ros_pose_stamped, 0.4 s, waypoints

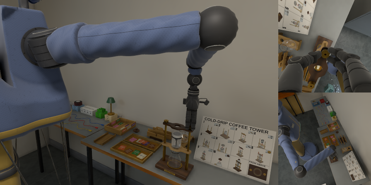R 688 -505 310, 1 0 -100, -88 -48 0, 16, tips 0 -20 177, 15 19 178, -15 17 178. Base. Camera -183 -968 735, 68 69 -25, 71 -70 2
pose: {position: {x: 0.6882, y: -0.5053, z: 0.3101}, orientation: {x: 0.861, y: -0.508, z: 0.003, w: 0.000}}
gripper: {position: 0.0160}
thumb: {thumb_x: 0.0000, thumb_y: -0.0204, thumb_z: 0.1766}
index: {index_x: 0.0152, index_y: 0.0189, index_z: 0.1783}
middle: {middle_x: -0.0152, middle_y: 0.0174, middle_z: 0.1778}
base: {forward: 0.0000, left: 0.0000, turn_left: 0.000}

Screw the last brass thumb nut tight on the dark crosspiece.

pose: {position: {x: 0.6878, y: -0.5074, z: 0.3104}, orientation: {x: 0.605, y: -0.796, z: 0.002, w: -0.003}}
gripper: {position: 0.0011}
thumb: {thumb_x: 0.0000, thumb_y: -0.0050, thumb_z: 0.1706}
index: {index_x: 0.0152, index_y: 0.0069, index_z: 0.1743}
middle: {middle_x: -0.0152, middle_y: 0.0068, middle_z: 0.1740}
